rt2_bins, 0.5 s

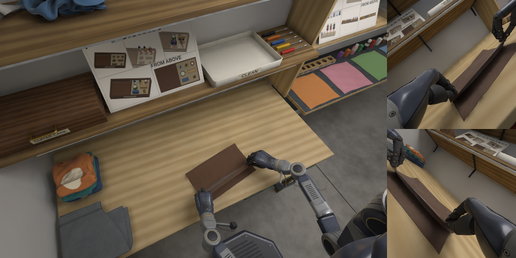R 492 -144 47, 44 29 -85, 71 47 53, 0, tips 15 43 125, 22 51 126, 7 50 126, -12 47 122, -27 49 109. L 438 140 49, 51 -16 -85, -81 26 -53, 0, tips 11 -48 124, 21 -48 125, 2 -55 127, -13 -47 122, -27 -49 110. Base. Camera 198 300 1063, 50 -22 -84, -42 -91 -1

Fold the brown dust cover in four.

0 123 127 123 128 128 128 255 128 128 128 128 128 128 128 128 128 128 128 128 128 128 128 123 127 123 128 128 128 255 128 128 128 128 128 128 128 128 128 128 128 128 128 128 128 128 128 128
